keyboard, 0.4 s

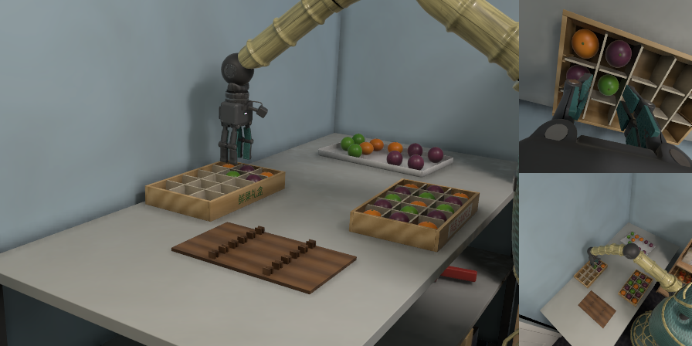R -51 439 1711, 0 100 1, -55 1 -84, 54. Base. Camera 1321, 1 28 96, 100 -3 0

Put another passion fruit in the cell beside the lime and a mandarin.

> d74 r14 w43 e1
